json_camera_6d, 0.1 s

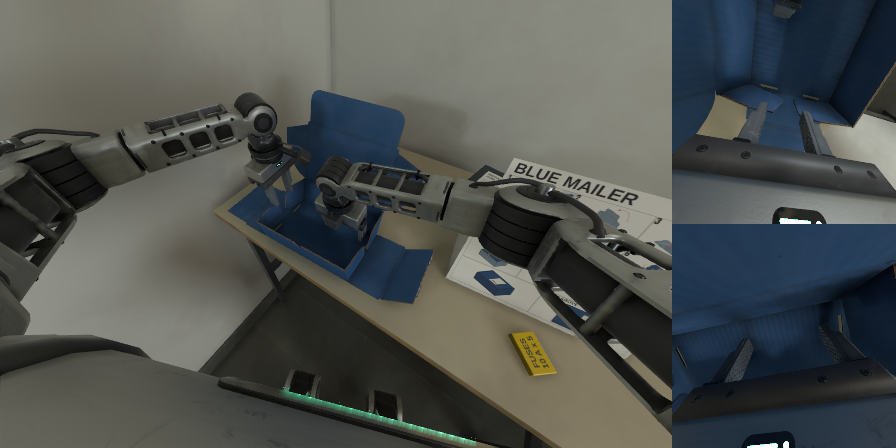R 22 11 601, 11 47 88, 86 40 -32, 93. L -141 -79 580, 3 57 82, -52 71 -48, 46. Base. Head 12 52. Camera 1292, 0 -63 -78
{"right": {"position": [0.022, 0.011, 0.601], "rotation": [0.505, -0.785, 0.359, 0.856, 0.403, -0.324], "gripper": 0.093}, "left": {"position": [-0.141, -0.079, 0.580], "rotation": [0.851, 0.416, -0.321, -0.525, 0.705, -0.477], "gripper": 0.046}, "base": [0.000, 0.000, 0.000], "head": [0.205, 0.901]}

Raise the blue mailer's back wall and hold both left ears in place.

{"right": {"position": [0.023, 0.019, 0.616], "rotation": [0.509, -0.782, 0.360, 0.854, 0.405, -0.326], "gripper": 0.093}, "left": {"position": [-0.144, -0.063, 0.596], "rotation": [0.850, 0.412, -0.328, -0.526, 0.686, -0.503], "gripper": 0.039}, "base": [0.000, 0.000, 0.000], "head": [0.206, 0.898]}
